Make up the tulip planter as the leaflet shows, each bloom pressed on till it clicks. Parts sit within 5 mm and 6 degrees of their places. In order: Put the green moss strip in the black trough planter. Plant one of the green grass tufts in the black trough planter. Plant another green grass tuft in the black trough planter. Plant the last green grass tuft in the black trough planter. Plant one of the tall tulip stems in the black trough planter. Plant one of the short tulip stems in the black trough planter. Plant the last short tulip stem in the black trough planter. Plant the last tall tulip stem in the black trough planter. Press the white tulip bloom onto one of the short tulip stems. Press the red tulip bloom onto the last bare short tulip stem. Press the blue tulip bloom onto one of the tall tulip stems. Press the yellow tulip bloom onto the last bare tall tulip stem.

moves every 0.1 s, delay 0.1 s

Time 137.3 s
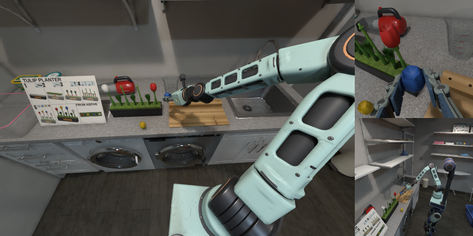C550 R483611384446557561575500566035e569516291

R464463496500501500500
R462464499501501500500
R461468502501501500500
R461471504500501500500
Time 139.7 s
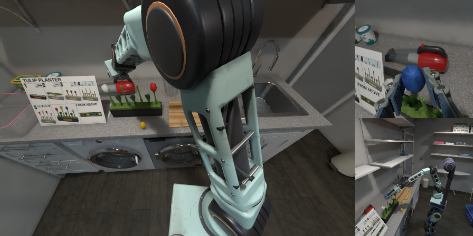C550 R420585396448556565578500562035e505511286

R501504500
R501510498
R501514497
R502515498
R501513499
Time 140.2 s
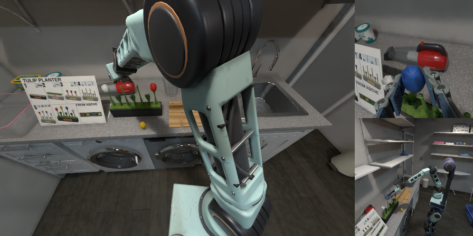C550 R421589395448556565578500562035e505512288

R500510501
R499507501
R498506501
R498506502
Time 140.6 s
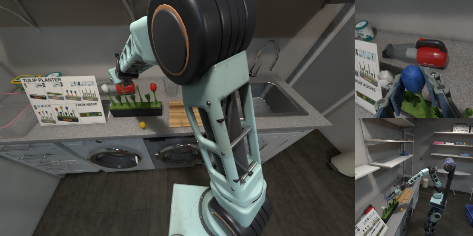C550 R421594395448556565578500562035e505513290

R497507502
R499507500
R501506499
R501506499
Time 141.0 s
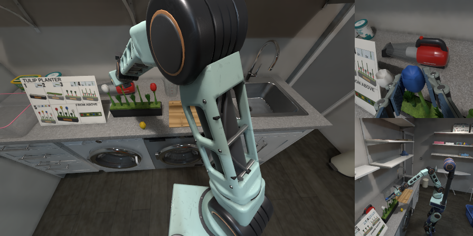C550 R420597396448556565578500562035e505514291

R501507500
R500507500
hold
R500507500
